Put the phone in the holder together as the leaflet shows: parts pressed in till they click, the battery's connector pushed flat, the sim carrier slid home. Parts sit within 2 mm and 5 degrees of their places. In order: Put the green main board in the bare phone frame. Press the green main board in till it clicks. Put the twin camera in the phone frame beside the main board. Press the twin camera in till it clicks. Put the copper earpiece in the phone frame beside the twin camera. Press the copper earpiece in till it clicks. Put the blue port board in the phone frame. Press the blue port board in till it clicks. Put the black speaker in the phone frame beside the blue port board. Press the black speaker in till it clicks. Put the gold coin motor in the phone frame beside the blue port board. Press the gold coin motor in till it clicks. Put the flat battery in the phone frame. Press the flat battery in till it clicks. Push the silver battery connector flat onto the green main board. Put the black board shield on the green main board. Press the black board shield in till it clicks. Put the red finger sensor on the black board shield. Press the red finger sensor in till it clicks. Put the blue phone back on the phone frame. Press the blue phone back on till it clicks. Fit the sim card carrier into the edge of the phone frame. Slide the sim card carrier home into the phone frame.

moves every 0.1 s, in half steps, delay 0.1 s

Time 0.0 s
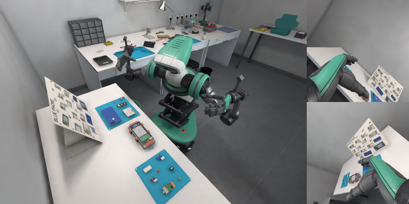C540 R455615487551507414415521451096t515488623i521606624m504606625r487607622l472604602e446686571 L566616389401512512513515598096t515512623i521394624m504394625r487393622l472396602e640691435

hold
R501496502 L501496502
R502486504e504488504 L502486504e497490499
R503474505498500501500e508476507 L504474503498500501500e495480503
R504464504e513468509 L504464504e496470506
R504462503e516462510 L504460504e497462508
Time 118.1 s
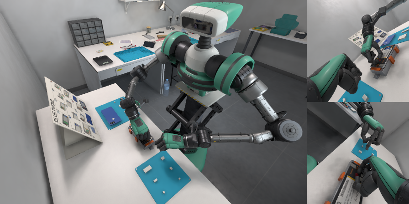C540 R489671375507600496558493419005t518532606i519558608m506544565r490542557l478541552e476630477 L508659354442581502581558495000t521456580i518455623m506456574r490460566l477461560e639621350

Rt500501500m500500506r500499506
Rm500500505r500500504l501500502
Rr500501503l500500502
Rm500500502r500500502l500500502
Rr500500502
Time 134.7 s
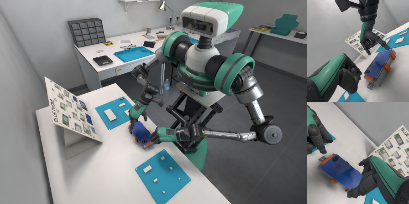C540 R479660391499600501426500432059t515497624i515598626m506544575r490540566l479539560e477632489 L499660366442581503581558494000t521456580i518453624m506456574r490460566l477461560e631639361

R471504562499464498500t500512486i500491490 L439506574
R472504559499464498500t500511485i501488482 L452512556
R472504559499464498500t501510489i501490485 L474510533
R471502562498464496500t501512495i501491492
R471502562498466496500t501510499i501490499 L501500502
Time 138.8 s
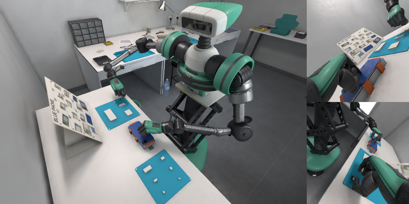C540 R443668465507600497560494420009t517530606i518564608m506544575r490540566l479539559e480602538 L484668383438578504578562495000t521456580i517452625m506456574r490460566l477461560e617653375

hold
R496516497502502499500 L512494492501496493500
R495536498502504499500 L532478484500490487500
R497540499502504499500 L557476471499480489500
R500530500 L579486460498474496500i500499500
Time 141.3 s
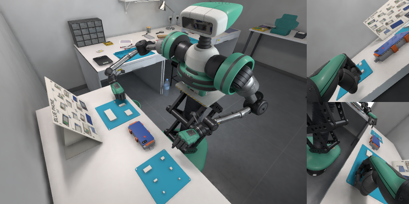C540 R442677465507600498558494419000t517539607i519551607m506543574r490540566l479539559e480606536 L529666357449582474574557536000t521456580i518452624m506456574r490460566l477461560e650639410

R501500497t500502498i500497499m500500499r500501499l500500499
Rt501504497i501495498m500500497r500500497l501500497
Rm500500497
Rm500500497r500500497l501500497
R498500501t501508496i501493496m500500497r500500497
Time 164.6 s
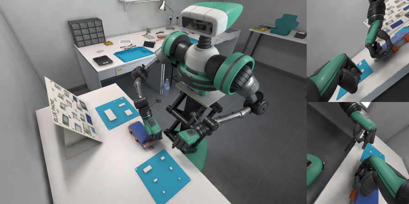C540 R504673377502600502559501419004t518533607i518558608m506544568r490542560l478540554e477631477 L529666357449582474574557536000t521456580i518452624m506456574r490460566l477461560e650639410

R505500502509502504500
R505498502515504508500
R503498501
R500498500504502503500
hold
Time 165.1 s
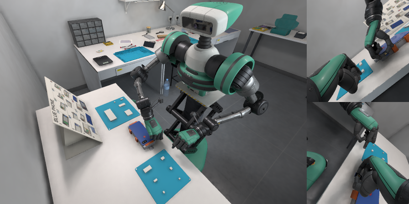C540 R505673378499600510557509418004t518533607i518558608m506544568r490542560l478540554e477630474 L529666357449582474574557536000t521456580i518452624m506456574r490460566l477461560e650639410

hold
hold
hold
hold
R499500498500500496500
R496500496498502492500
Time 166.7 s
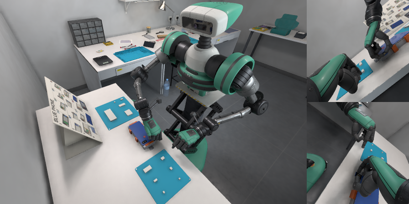C540 R504673377502600509557506418003t518534606i518559608m506544568r490542561l478540555e477630474 L529666357449582474574557536000t521456580i518452624m506456574r490460566l477461560e650639410

R493500495
R490500494
R490500494
Rt500500501i500498499l501500500
hold
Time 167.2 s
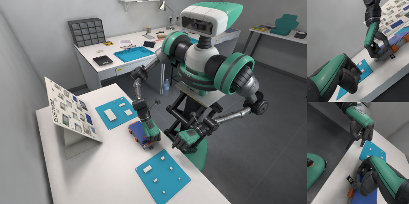C540 R502673376502600509557506418000t518536604i519556607m506544568r490542561l478540555e477630473 L529667357449582474574557536000t521456580i518452624m506456574r490460566l477461560e650639410

Rt500498501i500501500m500500502r500499501l501500501
Rt500496501i499505501r500500502l500500502
Rt500494501i499508501m500500502r500501503
Rm500500502r500500502l500500502
Rm500500502r500500502
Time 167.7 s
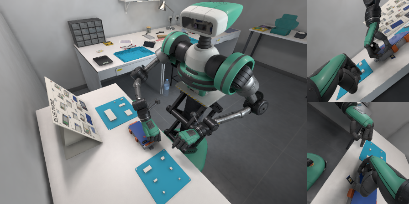C540 R502673376502600509557506418007t518531606i518562608m506544570r490542563l478540557e477630473 L529666357449582474574557536000t521456580i518452624m506456574r490460566l477461560e650639410

Rm500500502l500500502
Rm500500502r500499501
Rm500500502r500499501
Rl501499501
Rm500500502r500499501
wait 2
R507490505
R513478516 L496500504501502502500
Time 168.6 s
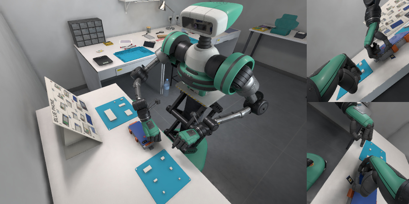C540 R502673376502600509557506418009t518530607i518564608m506544575r490540566l479539560e477630473 L529666357449582474574557536000t521456580i518452624m506456574r490460566l477461560e650639410

R508470538493500499500 L475502531499510503500
R499468556485500496500 L454504559497520504500
R487470572482498496500 L442504572498526505500
R477474579483498497500 L442506572498528505500
R469482576490498498500 L445510564500524504500
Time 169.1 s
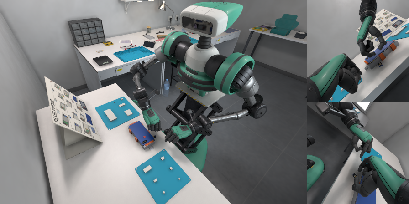C540 R502665389504600498557497418009t518530607i518564608m506544575r490540566l479539560e475629487 L519667369443580481576560524000t521456580i518452624m506456574r490460566l477461560e647642406

R465490569496500497500 L446514552499518503500
R463496564 L448520535
R463498559 L454522521501504502500
R476498537 L472514512
hold
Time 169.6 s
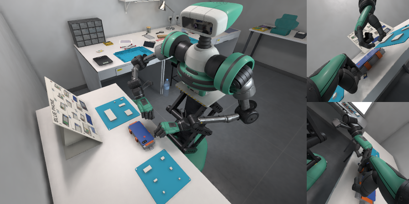C540 R493663406504600495557493418010t518530607i518564608m506544575r490540566l479539560e474624509 L505672380440579487577562515000t521456580i518452624m506456574r490460566l477461560e637649402

hold
hold
hold
hold
hold
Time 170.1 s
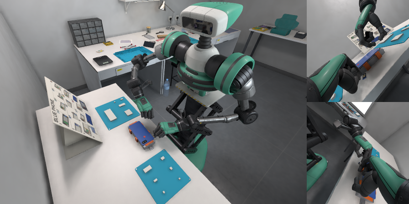C540 R493663407505600495557493418010t518530607i518564608m506544575r490540566l479539560e474624510 L505672380440579487577562516000t521456580i518452624m506456574r490460566l477461560e636650402

hold
hold
Le501500484
Re496494502 Le505496462
Le506494450
Le504492446
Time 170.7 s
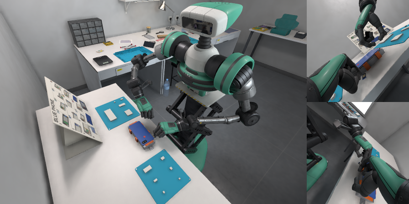C540 R492663407504600495557493418010t518530607i518564608m506544575r490540566l479539560e474624510 L505672380440579487577562515000t521456580i518452624m506456574r490460566l477461560e637649399

R501500502 Le503490445
L500500500e501488444
L501500497499500498500e499486440
L501502497e497486445
L501510502e496492475
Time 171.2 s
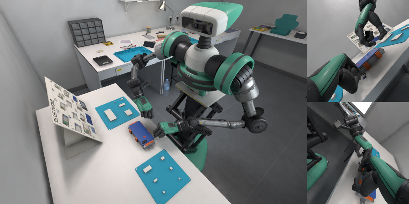C540 R492663407505600495557493418010t518530607i518564608m506544575r490540566l479539560e474623511 L505672380440579487577561515000t521456580i518452624m506456574r490460566l477461560e638647384

L500516504e498502505
L500514504e500504513
L502512504500498500500e501504515
L505506506500490500500e504508534
L510502511502484499500e505510554
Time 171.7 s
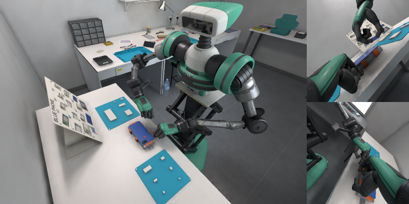C540 R492663407505600495557493418010t518530607i518564608m506544575r490540566l479539560e474623511 L505676381440579486577561516000t521456580i518452625m506456574r490460566l477461560e637646383

L513498512503482496500e506510564
L513498512503482496500e505506567
L513500512501482497500e501504569
L511500512500480496500i499501500e499502570
L511500512500480496500
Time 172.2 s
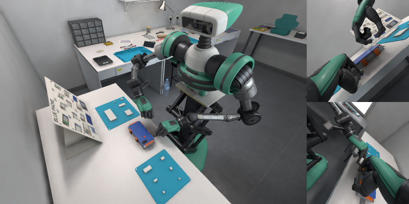C540 R492663407505600495557493418010t518530607i518564608m506544575r490540566l479539560e474623511 L509676384446581477575558532000t521456580i517452625m506456574r490460566l477461560e639648403

L513498512501482497500
L513498512501482497500e498494550
L510498511501484497500
L505500506501490497500i499498501
L501496502
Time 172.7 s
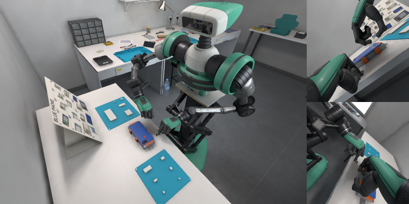C540 R492663407505600495557493418010t518530607i518564608m506544575r490540566l479539560e474623511 L512675386452583470571556543000t521456580i517454624m506456574r490460566l477461560e638647414

L502482499500500500500i500499500
R504502496 L507470487
R520508477500502500500 L527472455500504500500
R535512458502504499500 L543476422499506503500
R541514448503506496500 L552480409499508503500
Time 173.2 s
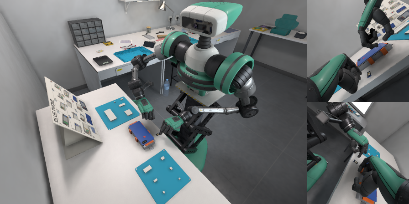C540 R495664404505600495556493418010t518530607i518564608m506544575r490540566l479539560e474624509 L516670380452583471571556542000t521456580i517452624m506456574r490460566l477461560e641646411

R541516448501506497500 L551480407500508500500e555450400
R540516451501506497500 L551480409500506500500e551438407
R541514452501506497500 L546482418499506503500
R541514452501506497500 L527490452
R536514457502506499500 L510496484
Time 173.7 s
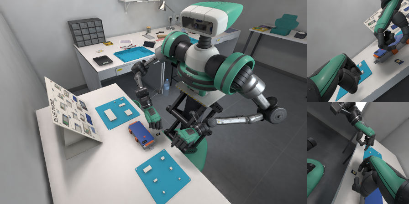C540 R506668390508600497552493415010t518530607i518564608m506544575r490540566l479539560e476631495 L529665357448582474573558536000t521456580i517452624m506456574r490460566l477461560e655632387

R523508475500504500500
hold
R500500500
hold
hold
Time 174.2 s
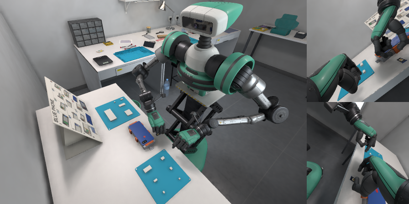C540 R510670385508600497550494413010t518530607i518564608m506544575r490540566l479539560e478633488 L529665356448582474573558537000t521456580i517452624m506456574r490460566l477461560e656630386

hold
hold
R498514501500494500500
R498528501502490499500
R498532501501488497500
R498532501499488498500
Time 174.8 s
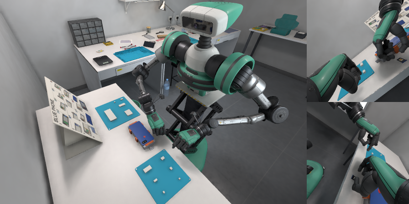C540 R510674386508600498554494416010t518530607i518564608m506544575r490540566l479539560e478634488 L529665356449582474573558537000t521456580i517452624m506456574r490460566l477461560e656630386

R498528501
R500522500
R500516500
R500510500
hold
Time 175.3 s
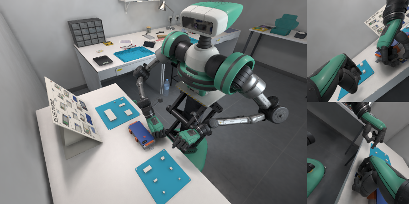C540 R510680386509600498557493418010t518530606i518564608m506544575r490540566l479539559e480635488 L529665356448582474573558537000t521456580i517452624m506456574r490460566l477461560e656630386

hold
R500504500t500503500i500497500
Rt500505500i501495500
Ri501495500
R500504500i501495500
Rt500499501i500499500
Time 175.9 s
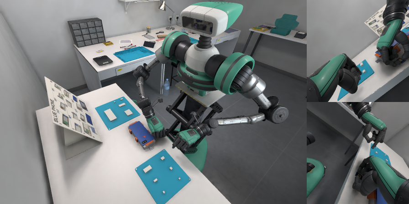C540 R510680386509600498557493418003t518534606i518560608m506544575r490540566l479539559e480635488 L529665356448582474573558537000t521456580i517452624m506456574r490460566l477461560e656630387

Rt500499499i500497498m500500499r500500499
Rt500501499i500496498m500500497r500500497l500500497
hold
Rt501503499i501496498m500500497r500500497
Ri501495498m500500497r500500497l501501498
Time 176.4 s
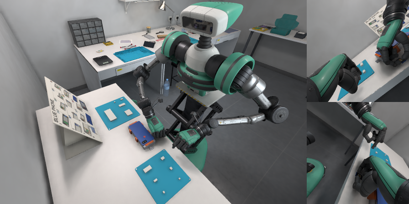C540 R510680385509600498557493418003t518533606i518559608m507544572r490540564l479539557e480635488 L529665356448582474573558537000t521456580i517452624m506456574r490460566l477461560e656630386

Rt500502499m500500497r500500497l501501498
Rm500500497r500500497l500501498
hold
Rm500500497r500501498l500501498
R500496500
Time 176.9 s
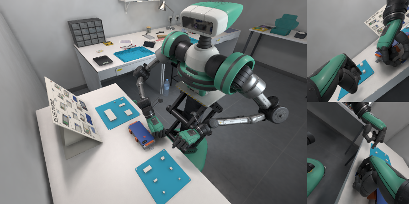C540 R510680385509600498557493418003t518534606i518559608m507544567r490540559l479541554e480635488 L529665356448582474573558537000t521456580i517452624m506456574r490460566l477461560e656630386

R500488500
R499476494499500503500t500502499i501496498m500500499r499501499
R499468485497498504500t500501499i501497498r499501500
R495470480i500497498m500500501r500501501l500499501
R486480478m500500502r500500502
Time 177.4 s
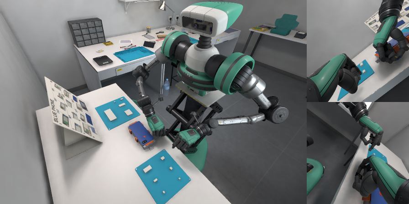C540 R509674383507600497558493419003t518533606i519559608m507544565r490541558l478541553e479634485 L529665356448582474573558537000t521456580i517452624m506456574r490460566l477461560e656630386

R482492478498500501500m500500502l500499502
R479498481
R487500488
hold
hold
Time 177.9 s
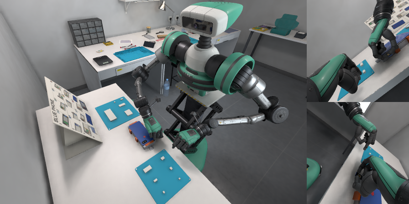C540 R506673379507600496558493419003t518533606i518559608m507544567r490541560l478540555e478633482 L529665356449582474573558537000t521456580i517452624m506456574r490460566l477461560e656630386

hold
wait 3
R496500497506496499500
R493500495510492497500
R495498494506494499500
hold
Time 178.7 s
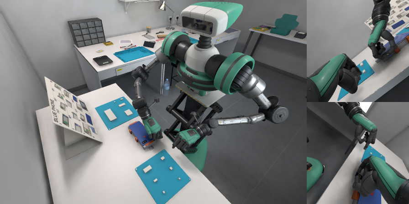C540 R505673378508600501561496421003t518533606i518559608m507544567r490541560l478540555e478632479 L529665356449582474573558537000t521456580i517452624m506456574r490460566l477461560e656630386

hold
hold
hold
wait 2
R499500498504500503500
R499498498506500504500
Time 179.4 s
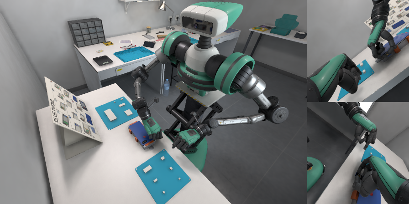C540 R505673378508600501561496421003t518533606i518559608m507544567r490541560l478540555e478632478 L529665356449582474573558537000t521456580i517452624m506456574r490460566l477461560e656630386

hold
hold
hold
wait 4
R497500499
R496500497
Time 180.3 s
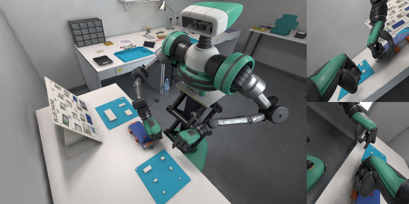C540 R504673378506600504561499421003t518533606i518559608m507544567r490541560l478540555e478631477 L529665356448582474573558537000t521456580i517452624m506456574r490460566l477461560e656630386

R496500497
R496500497
hold
hold
hold
hold
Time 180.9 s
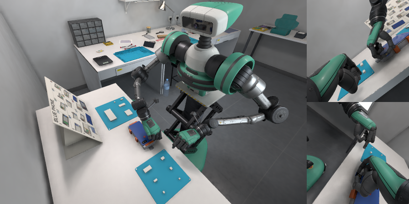C540 R504673377506600504561499421003t518533606i518559608m507544567r490541560l478540555e478631476 L529665356448582474573558537000t521456580i517452624m506456574r490460566l477461560e656630386

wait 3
R497498499
R494498496
R492500493
R493500495
R496498497
hold
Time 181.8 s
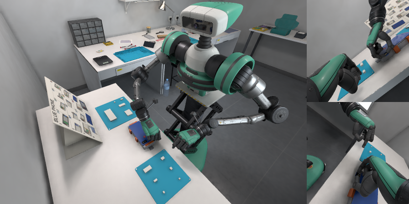C540 R502673376506600504561499421003t518533606i518559608m507544567r490541560l478540555e478631475 L529665356449582474573558537000t521456580i517452624m506456574r490460566l477461560e656630386

R500500500
hold
hold
Ri500499499
Rt499500500i500499500
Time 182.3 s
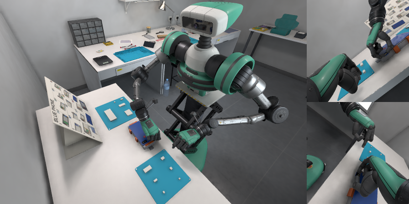C540 R502673376506600504561499421003t518533606i518559608m507544567r490541560l478540555e478631475 L529665356448582474573558537000t521456580i517452624m506456574r490460566l477461560e656630386

Rt500499500i500501500
Rt500498500i500502500
Rt500497501i499503500
Rt500496501i499503500
Rt500496500
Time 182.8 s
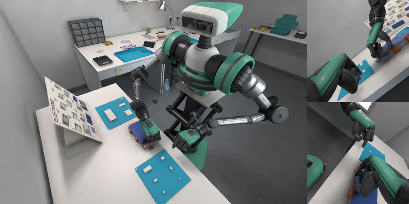C540 R502673376506600504561499421006t518532606i518561608m507544567r490541560l478540555e478631475 L529665356448582474573558537000t521456580i517452624m506456574r490460566l477461560e656630386

hold
Ri500501500
Rt500499500
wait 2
R497480504t499492501i499507500m500500503r500500502l500500502 L479506529
R492462511497504499500t498486500i499512499m500499505r500500503 L458514559
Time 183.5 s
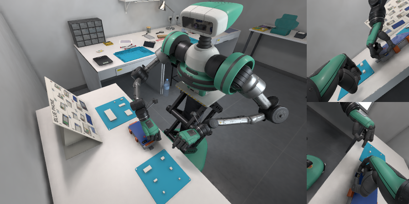C540 R502673376506600504561499421012t518528606i518564608m507544567r490541560l478540555e477630475 L529665357449582474573558537000t521456580i517452624m506456574r490460566l477461560e655632388

R475458539489514496500t497489500i498512499m500500505r500500503 L448514571
R460466567482524496500t499496500i499507500l501500502 L448514571500502500500
R454472582478528496500m500500502r500500502e491492632 L451514572e455544539
R452476583477528494500r500500502e499482635 L451514567500502500500e455540539
R451478581477528494500l500500501 L456514545
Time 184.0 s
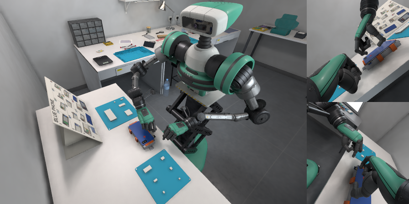C540 R495664388508599491548488413029t516516607i516577608m507544573r490541564l478540558e475629495 L517669374448582474573558536000t521456580i517452624m506456574r490460566l477461560e645644397

R453478580478530493500r500499501 L460514523
R456478581478530493500r500499501l500499501 L469510500
R456478581478528496500 L477502489
R455478579478528496500 L480500483
R457478575478526493500 L481500485
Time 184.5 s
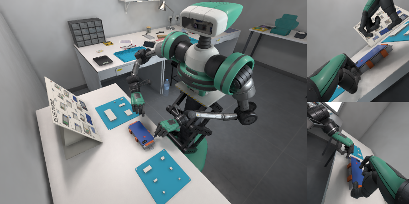C540 R481657411506594465521465409029t516517607i516577608m507543574r490540566l478539559e482612535 L506672379448582474573558536000t521456580i517452624m506456574r490460566l477461560e634651400

R467486555484520495500 L487498488
R478492531490512498500 L492498493
R488494520495508498500 L495500494
R489494519495506498500 L496500496i499497501
R489494519495506498500 L496500496
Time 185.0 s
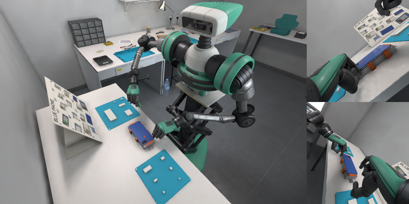C540 R474653422503589454506454411029t516517607i516577608m507543574r490540566l478539559e485597544 L503672376448582475573558536000t521456580i518455623m506456574r490460566l477461560e631652398

R489494519495506498500 L493500495i499496502
R491494518495506498500 L492500493
R488496517495508498500 L492500493i499495502
R489498510 L487500488i499493503
L481500485i498491503
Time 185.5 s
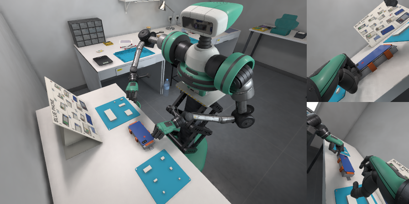C540 R471652427501587450501450413029t516517607i516577608m507543574r490540566l478539559e486589546 L502672376448582475573558536000t521456580i518459622m506456574r490460566l477461560e630653397

R497500499 L484502486i498490504
hold
L503504501i497486505
L521504514i497484506
L533502521i497484505e536484522
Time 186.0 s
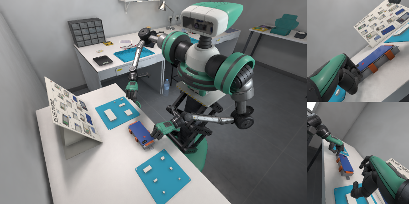C540 R471652427501587450500450413029t516517607i516577608m507543574r490540566l478539559e486588546 L502672376448582475573557536000t521457581i518458622m506456574r490460566l477461560e631652398

L539498520i498489503e541478519
L548494498i499496501e547472501
L555486468i500501500e553464476
L556482447
L549480442
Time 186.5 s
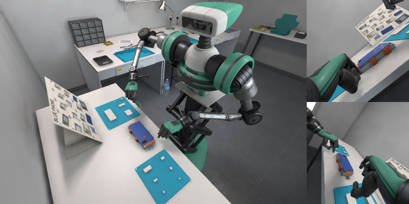C540 R471652427501587450500450413029t516517607i516577608m507543574r490540566l478539559e486588546 L515670374448582474573558536000t521456580i517452625m506456574r490460566l477461560e644644395

L530488462
L512496487
hold
hold
hold
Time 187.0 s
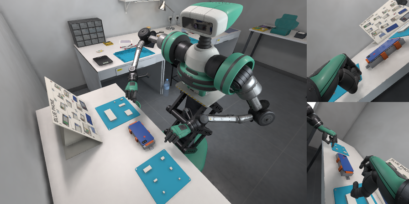C540 R471652427501587450500450413029t516517607i516577608m507543574r490540566l478539559e486588546 L520668367448582474573558536000t521456580i517452625m506456574r490460566l477461560e648640392

hold
hold
hold
hold
hold
